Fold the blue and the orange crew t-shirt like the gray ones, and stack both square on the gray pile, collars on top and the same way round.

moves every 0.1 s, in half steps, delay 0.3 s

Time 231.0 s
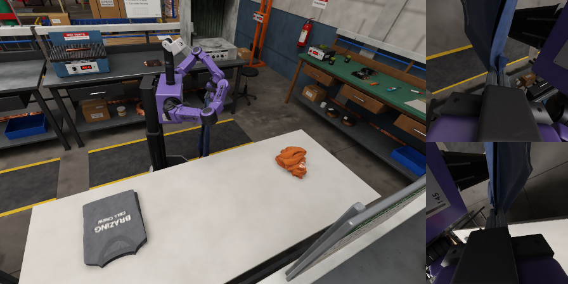C543 R506717567457590498590543505005e505677491 L501724621458591497410458495008e478657694

B503500413
B504500412
B504500411
B504500411
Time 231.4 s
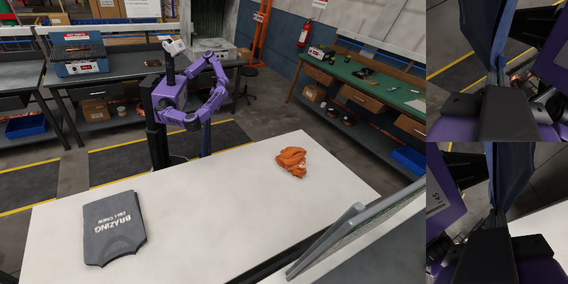C543 R500717547458590508589543483005e481677474 L509724601458591508411458517008e504657678

B504500412
B504500413
B504500415
B504500417
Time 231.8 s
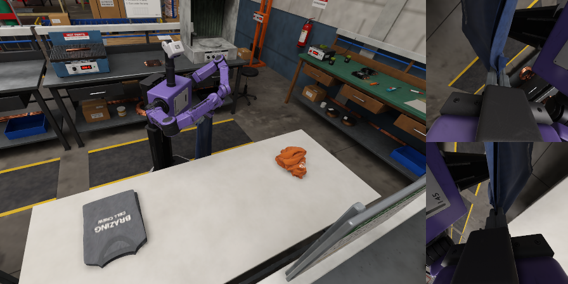C543 R489717529461590518582543461005e452677463 L511724578462591518418458539008e526657654

B503500420
B503500423
B503500427
B503500432
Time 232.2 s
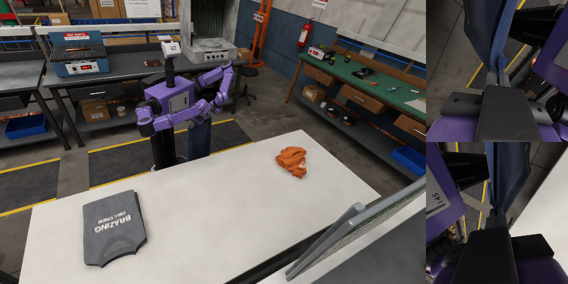C543 R474717514467590527570543442005e423677459 L508724557467591527430458557008e540657626

B503500437
B503500443
R502498501 B503500448
B502500454
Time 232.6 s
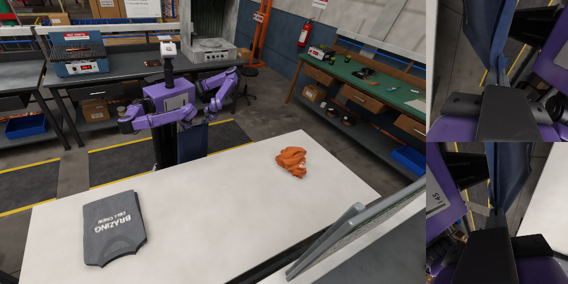C543 R459717505474590533556543429005e397677462 L501724540474591533443458571008e547657600

B502500460
L501500503 B502500466
B501500473
B501500480
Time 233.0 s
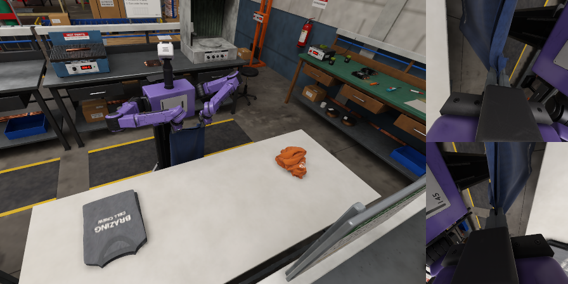C543 R448717500479590537545543422005e379677467 L494724529479591536454458578008e549657581

R502500501 B501500488
L501498503
hold
hold
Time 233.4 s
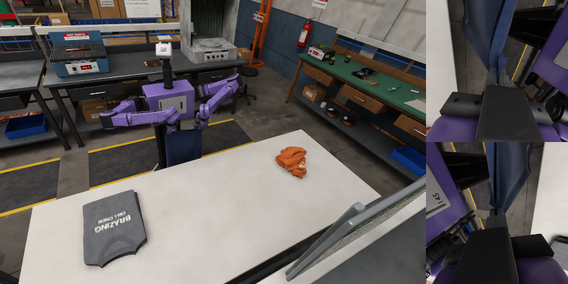C543 R442717499481590538540543419005e370677471 L490724524481591538460458581008e549657570

hold
hold
L500500500
hold
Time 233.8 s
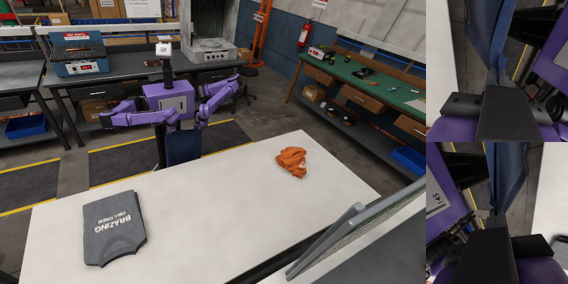C543 R442717498482590538539543418005e369677472 L490724524482591538460458582008e549657569

hold
hold
hold
hold
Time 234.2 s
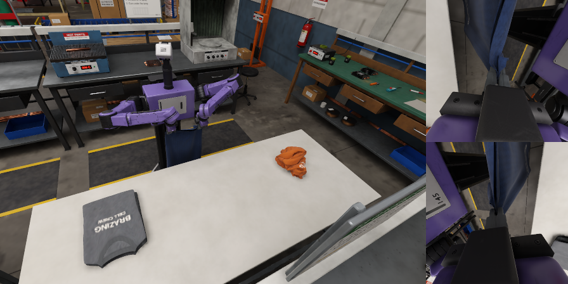C543 R442717498482590538539543419005e369677472 L490724524482591538460458582008e549657569

hold
hold
hold
hold
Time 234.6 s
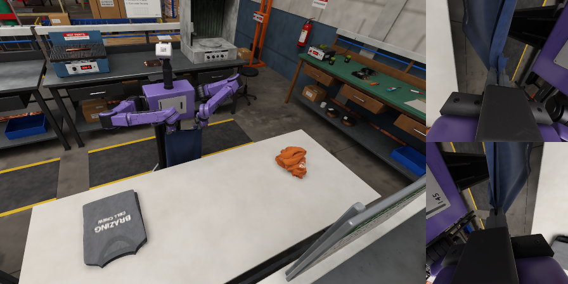C543 R442717498482590538539543419005e369677472 L490724524482591538460458582008e549657569

hold
hold
hold
hold
